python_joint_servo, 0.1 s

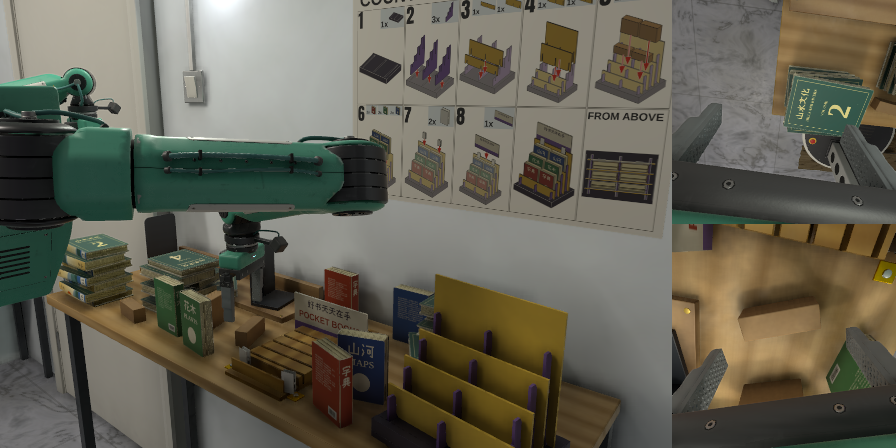R joints 86 30 -105 110 82 -75 147, 491 -78 852, -2 1 -100, -91 -42 1, 110. L joints 132 85 -116 114 -81 102 -151, 442 491 1096, 1 0 -100, 0 -100 0, 110. Torso joints 628. Base. Camera -147 -945 1283, 70 67 -24, 69 -73 -1
right.servo_j([1.502, 0.516, -1.841, 1.921, 1.426, -1.302, 2.566])
right.gripper.move(0.110)
left.servo_j([2.308, 1.487, -2.032, 1.986, -1.410, 1.787, -2.638])
left.gripper.move(0.110)
torso.move(0.628)
base.move(0.000, 0.000, 0.000)

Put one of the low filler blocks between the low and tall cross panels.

right.servo_j([1.491, 0.508, -1.845, 1.912, 1.415, -1.296, 2.569])
